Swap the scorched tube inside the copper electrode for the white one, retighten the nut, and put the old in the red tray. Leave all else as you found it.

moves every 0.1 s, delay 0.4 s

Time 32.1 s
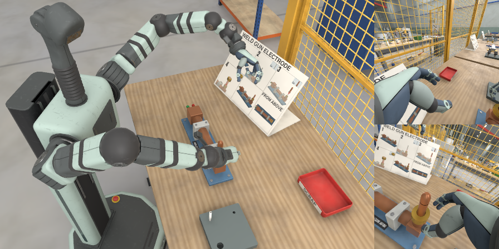C546 R533723424487589543596500529049t513509604i520570605m506570605r491534556e461641370 L558687486486568428402500519049t513492604i520430606m505429605r491466556e473665545

R496496510482501495500e492495535
R497497506489500496500
hold
hold
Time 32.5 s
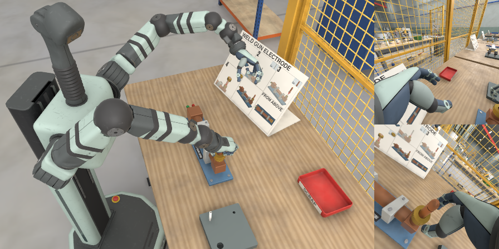C546 R532721428495598517596500529049t513509604i520570605m506570605r491534556e456633387 L558687486486568428402500519049t513492604i520430606m505429605r491466556e473665545

hold
R499499502t500502500i500498500m500498500
R499499504t500506500i500495500m500495500e504504498
R498500503i500495500e505504497
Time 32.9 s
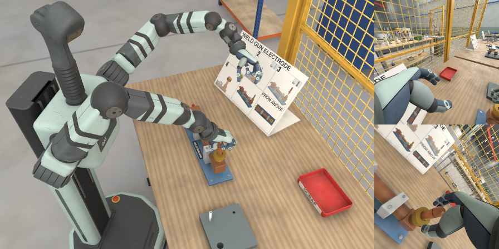C546 R531720431500600500596500529049t513509604i520570605m506570605r491534556e453631396 L558687486486568428402500519049t513492604i520430606m505429605r491466556e473664545

Rt500505500i500495500m500495500
R499499499t500504500i500495500m500495500
Rt500504500i500495500m500495500
Ri500495500m500495500
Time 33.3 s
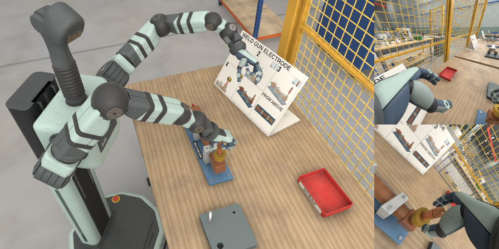C546 R531720431500600500596500529045t513510604i520568605m506568605r491534556e454631396 L558687486486568428402500519049t513492604i520430606m505429605r491466556e473665545

Rt500503500i500496500m500495500
Rt500503500i500496500m500495500
Rt500503500i500496500m500495500
Rt500503500i500496500m500495500
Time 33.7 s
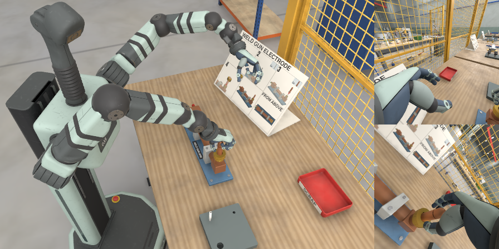C546 R531720431500600500596500529033t513516604i520562605m505562605r491534556e454631395 L558687486486568428402500519049t513492604i520430606m505429605r491466556e473665545

Rt500503500i500496500m500495500
Rt500504500i500495500m500495500
Ri500495500m500495500
Rt500499500i500495500m500495500
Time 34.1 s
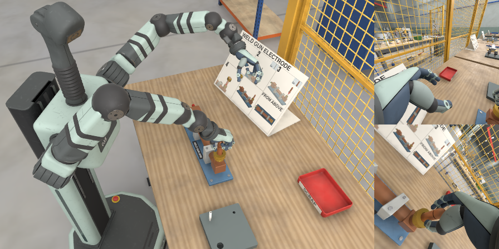C546 R531720431500600500596500529024t513520604i520557605m505556605r491534556e454631395 L558687486486568428402500519049t513492604i520430606m505429605r491466556e473665545

Rt499500500i500498500m500499500
Rt500507499i499498499m500498499r500500499
Rt501515496i499496498m499496497r500500497
Rt502519494i498493497m499493496
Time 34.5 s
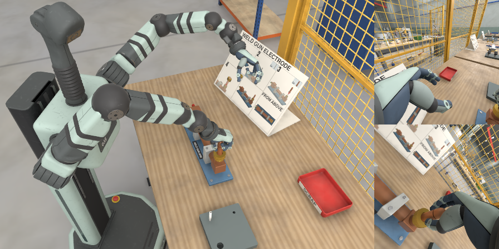C546 R531720431500600500596500529016t513522604i520551605m505550605r491534556e454631395 L558687486486568428402500519049t513492604i520430606m505429605r491466556e473665545

Rt502517495
R498499500i498490497m500493497r500500498
Rr500500498
Rr500500498
Rr500500498
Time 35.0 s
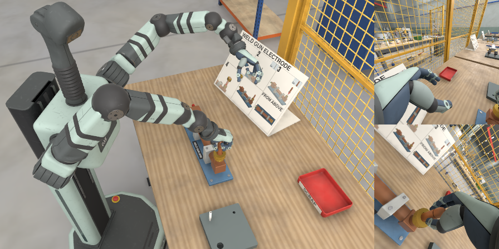C546 R531720431500600500596500529012t512525604i520551605m505548605r491534553e454631395 L558687486486568428402500519049t513492604i520430606m505429605r491466556e473665545

hold
Rr500501498
R498497500
R498494500
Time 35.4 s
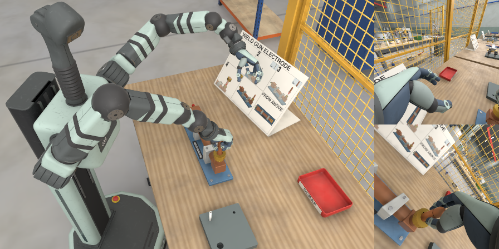C546 R531720431500600500596500529012t513525604i520551606m505548605r491534550e454631395 L558687486486568428402500519049t513492604i520430606m505429605r491466556e473665545

R499492499r500501498
R499490499
R499489499
R499487499
R498482499
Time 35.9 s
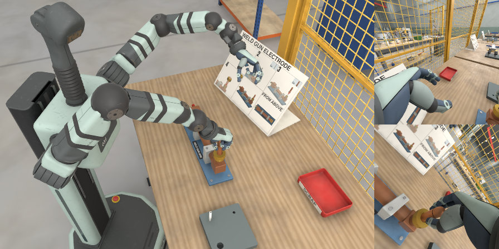C546 R531719432500600500596500529012t513525604i520551606m505548605r491535548e453631396 L558688486486568428402500519049t513492604i520430606m505429605r491466556e473665545

R498476500
R499473500
R499471499
R499477499500501501500
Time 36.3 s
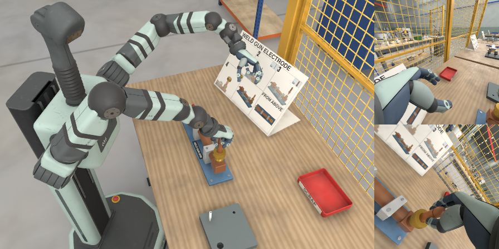C546 R531715431500600500596500529012t513525604i520551606m505548605r491536547e452629395 L558687486486568428402500519049t513492604i520430606m505429605r491466556e473665545

R499487499
R498497499500500500500
hold
hold
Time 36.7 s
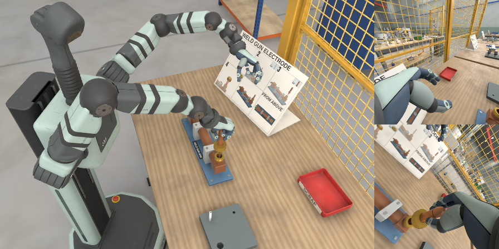C546 R531704432500600500596500529012t513525604i520551606m505548605r491536547e448626394 L558687486486568428402500519049t513492604i520430606m505429605r491466556e473665545

hold
R497498482501500500500
R497498464i498489496m500494498 L497500497501500499500
R496498449501500499500 L493504487505499499500e503501498
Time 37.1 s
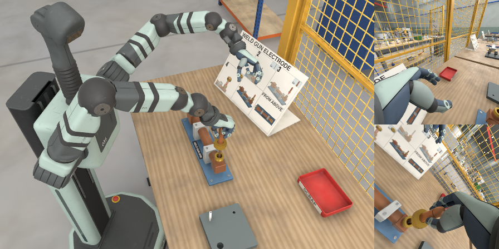C546 R531703432500600500596500529012t513525604i520551606m505548605r491536547e447626394 L558688486486568428402500519049t513492604i520430606m505429605r491466556e473665545

R495499444501500499500 L488509477509499499500
R495500442502500499500 L482514468513498498500
R496502443 L479517463516498498500
R495506444501499500500 L477519458518497498500
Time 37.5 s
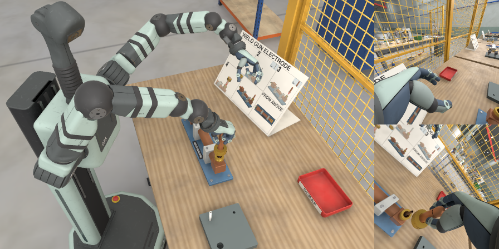C546 R531703422500600501596500529011t513525604i520551606m505548605r491536547e446624389 L558688485486569429402500519049t513492604i520430606m505429605r491466556e473665545

R496510445501499500500 L476521455518497497500
R496516447501500499500 L476522454519497497500
R496521448501500499500 L476522454519497497500
R496526451501500499500 L476523454519497498500e524475447
